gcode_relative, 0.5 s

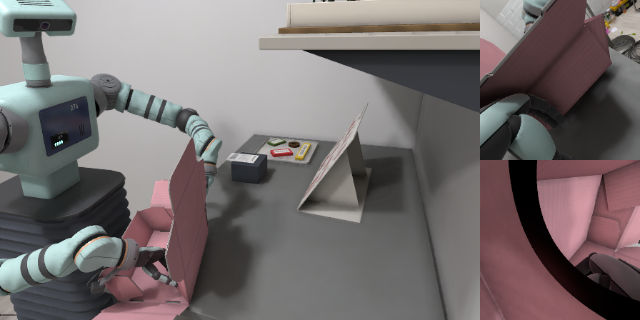R 524 -237 37, 82 -4 -58, -3 99 -11, 0, tips 16 24 104, 17 37 102, 4 32 98. L 481 12 46, 0 -2 -100, -16 99 -2, 51, tips 12 -9 105, 18 -70 105, 4 -74 105. Base. Camera 843 -782 578, -26 88 -39, 96 27 -3

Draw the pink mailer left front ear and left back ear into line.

T1 G91 G1 X-0.4 Y-0.5 Z1.3
T1 M100 (thumb) 0.6 -0.9 1.3
T1 M100 (index) 0.1 -1.7 -1.7
T1 M100 (middle) 0.5 -1.6 -0.4
T2 G91 G1 X-11.3 Y61.5 Z1.2 A0.0 B0.0 C0.0 S53.6
T2 M100 (middle) -0.7 6.0 2.0
